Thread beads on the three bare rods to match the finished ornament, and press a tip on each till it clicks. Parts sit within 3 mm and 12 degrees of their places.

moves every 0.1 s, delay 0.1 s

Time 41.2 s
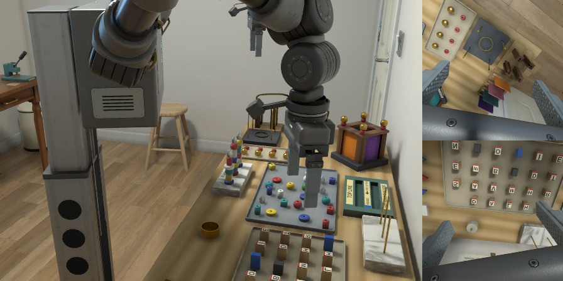C521 R540591420500600500495500600110e490493396 L543569634500600500495500600110e490485665

hold
R499497501
R497493501
R495489501
R493486502
R493484502
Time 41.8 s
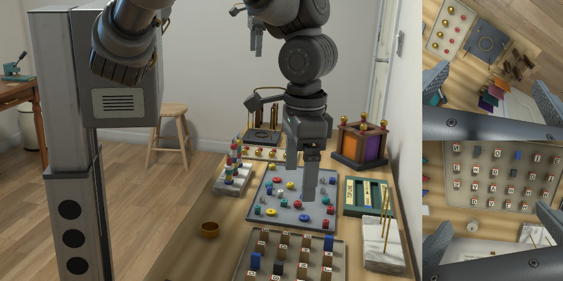C521 R539588420500600500495500600110e488492396 L543569634500600500495500600110e490485664

R493484502
R494486502
R495488501
R497492501
hold
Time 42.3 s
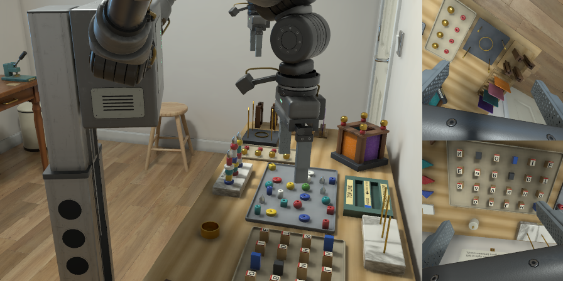C521 R535580421500600500495500600110e483488396 L543569634500600500495500600110e490485664

hold
R500500500
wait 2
R500499499502499499500
R500498499503498498500
R500497499504497497500
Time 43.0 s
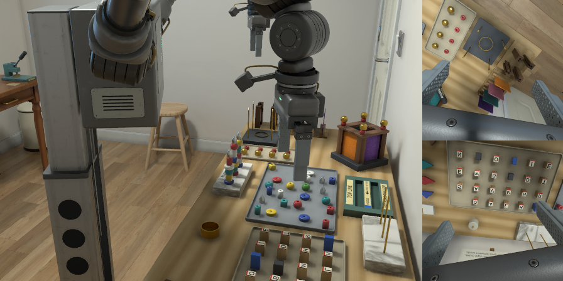C521 R535580421500600501495499600110e482488396 L543569634500600500495500600110e490485664

R500497499505496496500e487504493
R502497500506494495500
R502497501506493495500
R502496501507493494500e482512489
R503495502509492492500e479514488
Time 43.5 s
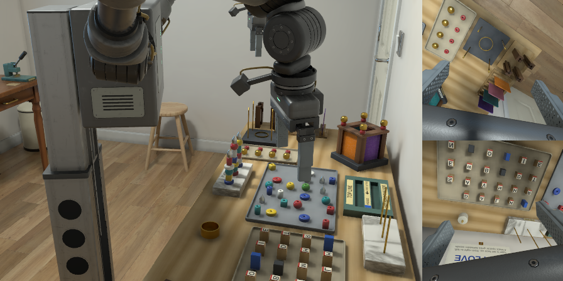C521 R536578421507599511485490598110e475492391 L543569634500600500495500600110e490485665

R504495504510490491500e479517487
R505495506510488489500e481520487
R507495508510487488500
R509494510510486487500
R510494512510485485500e486531486
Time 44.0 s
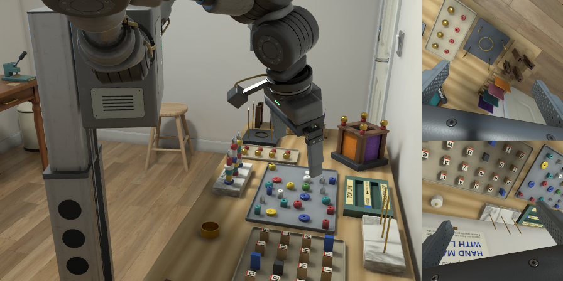C521 R538576424521593531464478591110e464502384 L543569634500600500495500600110e490485664

R511494514511485484500
R511496517511485484500
R513500520512484484500e500544489
R514503524512484485500e508548491
R516507530512484487500e517551492
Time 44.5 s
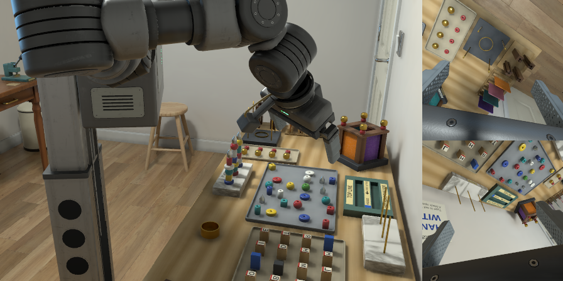C521 R544573432533576556434477571110e459521377 L542569634500600500495500600110e490485665

R517511536512484489500e527549497
R517514544511483490500e535549502
R516513551510481491500e544543507
R515511559508479492500e552538515
R513507564506478491500e558529520
